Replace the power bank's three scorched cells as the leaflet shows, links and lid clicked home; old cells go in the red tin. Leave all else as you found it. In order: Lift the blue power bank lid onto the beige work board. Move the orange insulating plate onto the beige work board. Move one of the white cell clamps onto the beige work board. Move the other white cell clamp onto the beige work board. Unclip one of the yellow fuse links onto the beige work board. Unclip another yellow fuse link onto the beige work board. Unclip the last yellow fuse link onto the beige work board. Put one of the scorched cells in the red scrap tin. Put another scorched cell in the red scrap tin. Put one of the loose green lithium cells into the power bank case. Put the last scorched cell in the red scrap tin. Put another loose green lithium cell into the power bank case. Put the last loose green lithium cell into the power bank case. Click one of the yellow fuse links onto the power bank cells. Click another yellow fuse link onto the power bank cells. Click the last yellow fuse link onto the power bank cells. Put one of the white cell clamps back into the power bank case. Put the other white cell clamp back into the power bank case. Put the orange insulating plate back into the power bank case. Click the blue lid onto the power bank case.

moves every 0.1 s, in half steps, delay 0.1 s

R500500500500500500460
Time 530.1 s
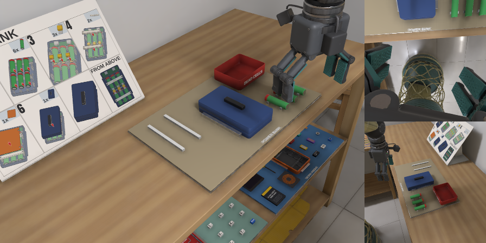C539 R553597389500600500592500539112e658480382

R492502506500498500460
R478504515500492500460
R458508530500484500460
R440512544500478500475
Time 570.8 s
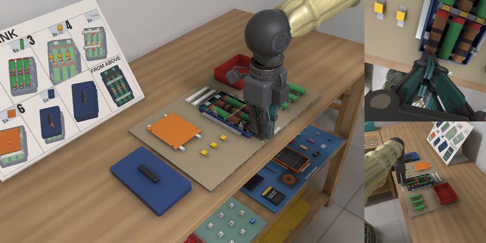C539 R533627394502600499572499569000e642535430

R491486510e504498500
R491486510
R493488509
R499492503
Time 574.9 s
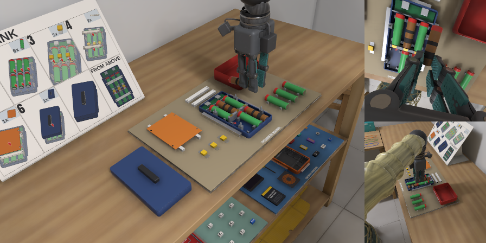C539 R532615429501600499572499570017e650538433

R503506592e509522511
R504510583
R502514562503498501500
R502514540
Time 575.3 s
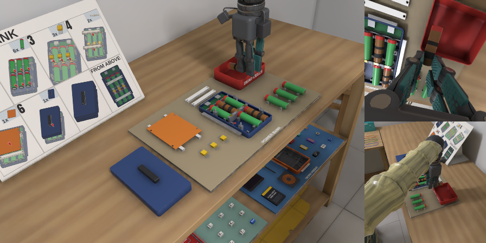C539 R533617448501600500571500570017e651542436

R501510519
R500504504500500500500
hold
hold
hold
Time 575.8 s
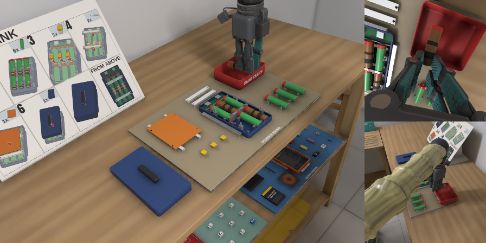C539 R534618449501600500571499570017e651543436

hold
R499508498500502500500
R497518497500504500500e498514505
R497530499
R498536501
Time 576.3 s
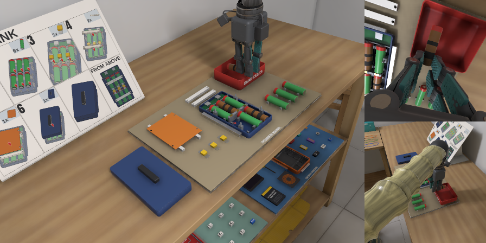C539 R533623449501600500572499569017e651546437

R499534498
R499528498
R500522500
R501516502500500500510
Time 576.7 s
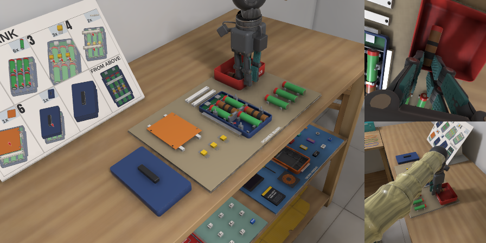C539 R533628449500600500572500569017e650547437

R501514502499500498505
hold
hold
hold
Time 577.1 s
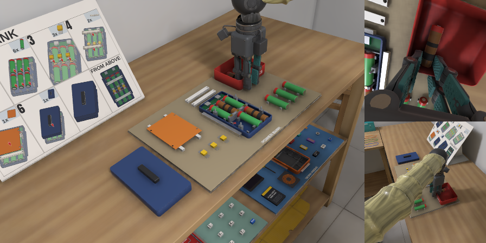C539 R533630449501600500572499569022e650548437

hold
hold
R500488500e505502502
R499478498
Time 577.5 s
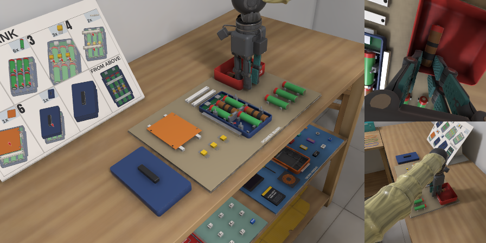C539 R533629449501600500572499569022e650548438

R502470499
R499466498500498500540
R498470496500486500540
R494478492500470500540e500502500
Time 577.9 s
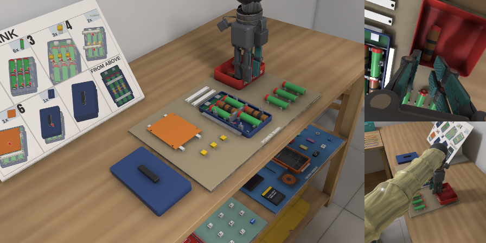C539 R533622449501600500567499574061e651545437

R489484485500462500536e496508502
R487486479500462500500e488504498
R481488471500464500500e484502498
R477490466500464500500e481502497
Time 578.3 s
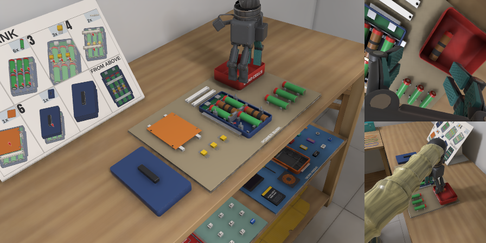C539 R530619444501600500546500589084e649546437

R477494464500462500500e479502496
R473496461500462500500e476504495
R472496458500462500500e472504494
R471498456500464500500e469506493
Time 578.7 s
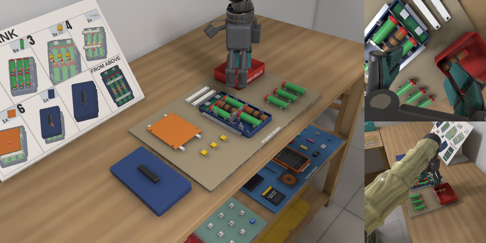C539 R523618435501600500515500599084e644547435

R471502456500464500500e469508493
R471504456500462500500e469508493
R472506458500462500500e472510494
R472508459500464500500e472512494
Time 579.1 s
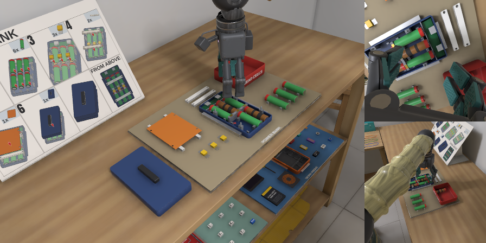C539 R518619427501600501490500600084e637548434

R476510462500464500500e474512495
R479514465500462500500e474514495
R481516471500462500500e480516498
R484518476500464500500e482518499
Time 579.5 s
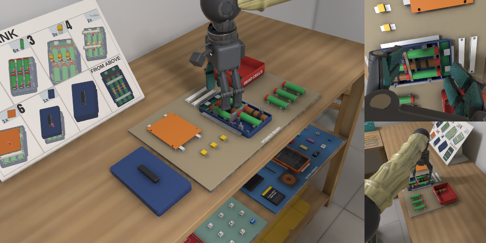C539 R513622419501600501462500593084e631551433

R489520483500464500500e487518501
R493522488500466500500e493518503
R496514495501478502500
hold
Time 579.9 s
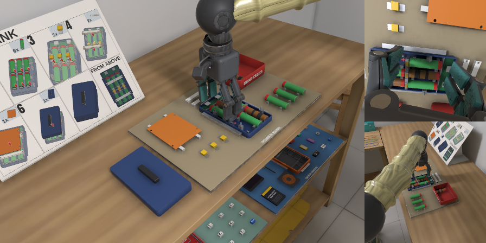C539 R511626417500600501442499582084e629555433

hold
hold
R500510500497500499500
R503520501
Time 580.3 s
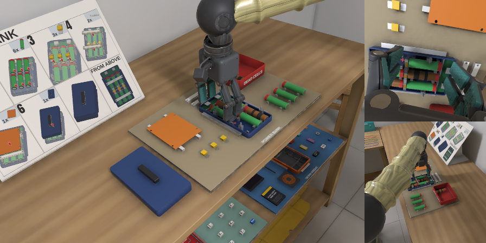C539 R511627417500600500442500581084e629555434

R501520502499500498500
R500512500
R499506498
R502502499500500500473
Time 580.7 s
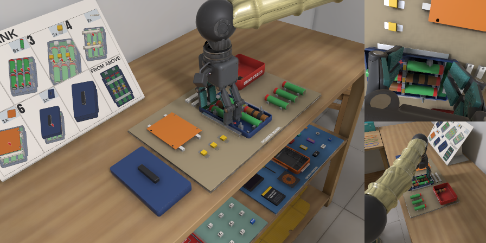C539 R511630417501600500442501581084e629556434

R502500499501502502500
R500498500503502503500
R500498500503502503500
R500500500504504505500
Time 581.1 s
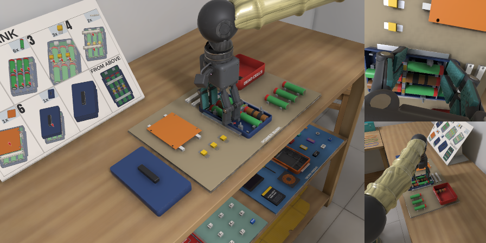C539 R511629417499600502442498581072e630556434

R502498499507506506500e512498504
R502496499508506510500
R502496499508508510500
R502498499508508510510
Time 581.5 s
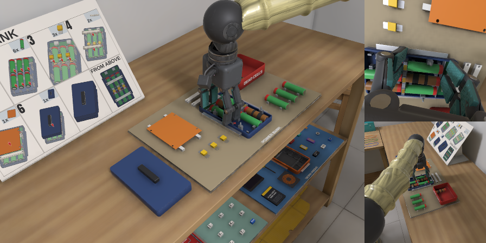C539 R511628417492599508441489580072e632554435

R502498499504508505507
hold
R500500500
hold
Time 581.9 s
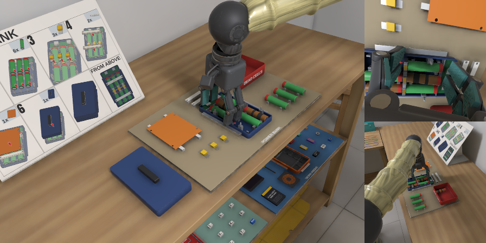C539 R512628417491599509444487582079e633553435

R500500500499502498500
R498502501498502496500
R498504501492500492500
R498504501486498488477
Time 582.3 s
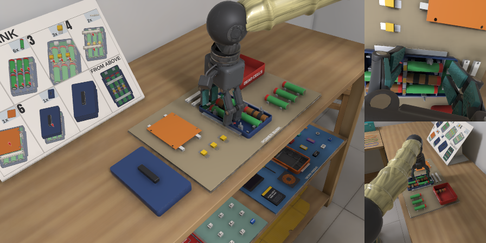C539 R512629417496600505444493582080e632554434

R499504503490498491500
R498502501498500496500
R500500500503502503500
R500498500507506506500
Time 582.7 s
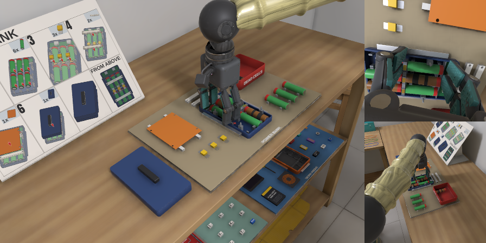C539 R511629417498600503442496581073e630555434

R502498499510506509500
R502496499514506512500e519488503
R504496498514508514500
R504496498514508514500
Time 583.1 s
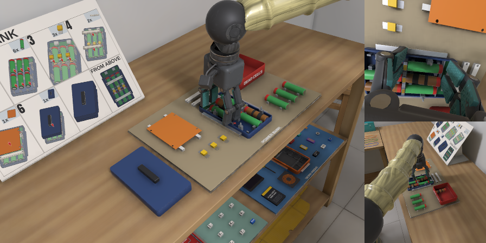C539 R512628416489599512442484580073e634553435

R502498499508508508500
R502500499503508503500
hold
hold
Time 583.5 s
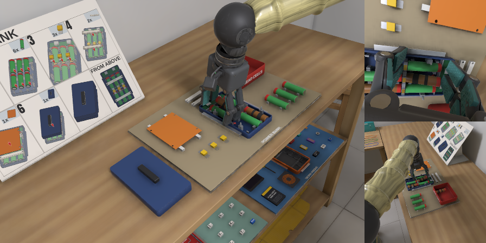C539 R512628416487598514442481579073e635551435

hold
R501502502497510497500
R501504502492510492510
R501504502493508494509
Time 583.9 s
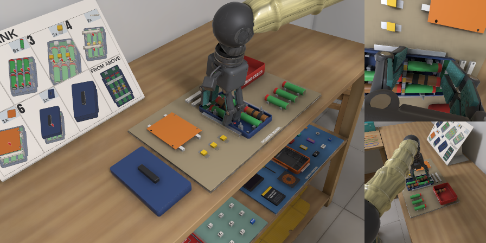C539 R512628417491599511443486581082e634552434

R500502500497508497500
R500490500493506494500
R499478498489504489500
R499472498488510488500
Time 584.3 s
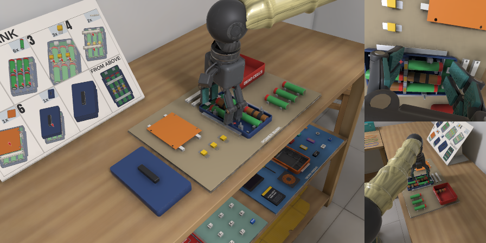C539 R512625417497600505445494584082e632552434

R500472500489520489460e487500495
R500482500493528494460
R501494502497532499460
R500498504500534500476
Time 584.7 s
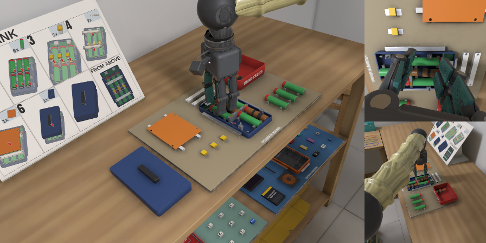C539 R512622417501600500461500592030e630551433

R499498507500534500500e499496498
R498500512500534500500
R499500513500534500500
R497498514500534500500
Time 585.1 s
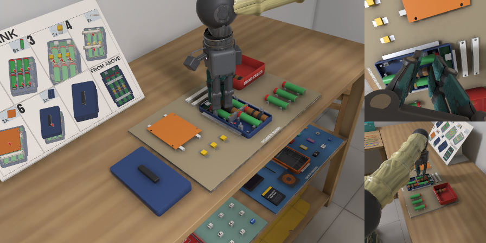C539 R512622419501600500487500599022e630549432

R497498514500534500500e499496498
R498500516500536500500e500500500
R498500516500536500500
R496500517500534500500
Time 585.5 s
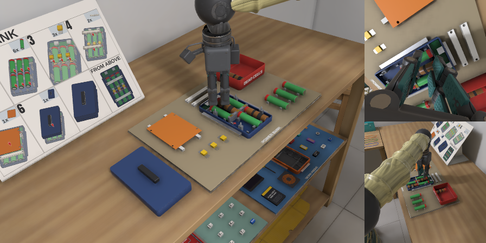C539 R511622422501600500513500599022e629548431

R496500517500534500500
R498500516500534500500e499496498
R498500516501534502500e500498500
R497500514501534502500e499496498
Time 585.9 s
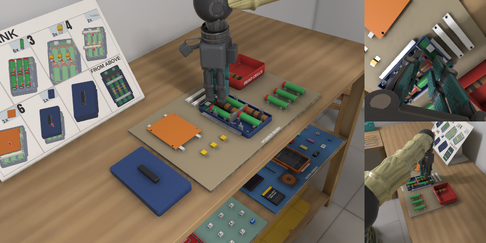C539 R510622426501600500539500592022e629547431

R498500512500534500500e498494496
R498502510500534500500e496494495
R499502509500534500500e498492496
R500504506500534500500e498492496
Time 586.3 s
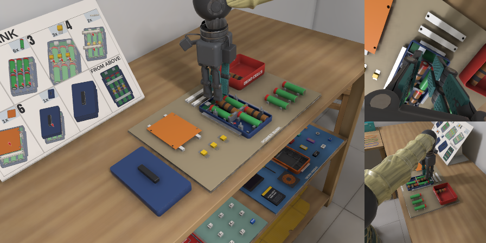C539 R510623429501600500561500579022e629546430

R499504503500532500500
R498510501500520500500
R500518500
R500520500
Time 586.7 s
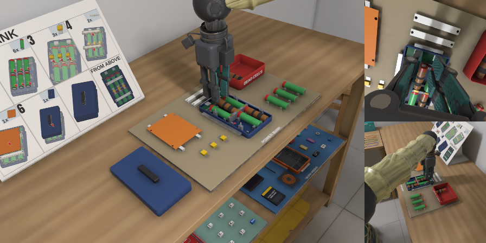C539 R510625429501600500573500568022e628545429

R500516500
R499508498
R499504498
R500502500500500500487e502508504
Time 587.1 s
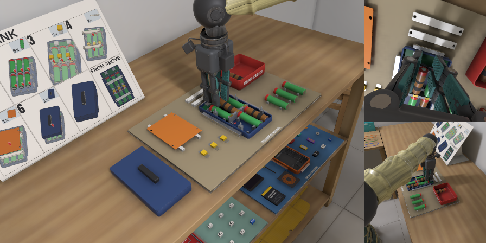C539 R510627429501600500573500569022e628546429

hold
R500500500
hold
hold
hold
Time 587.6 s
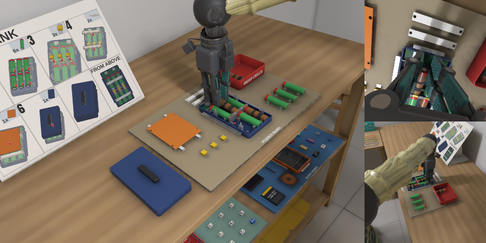C539 R510627429501600500573500569017e628547430

R500494500
R500488500
R499480498
R499476498
R500470500
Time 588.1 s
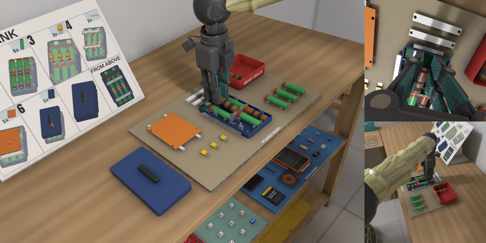C539 R510624429501600500573500569017e628544429

R502464504e506490498
R508466525
R513472553
R519480579e520506511
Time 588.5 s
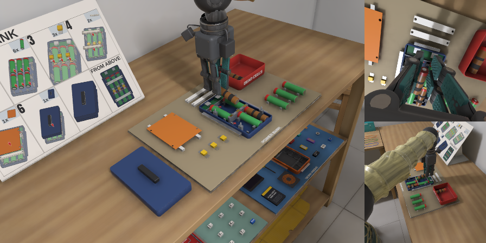C539 R511618433501600500573500569017e630543429

R524488594e519516516
R524496600e517518515
R523498599e514518512
R524502594e509520511
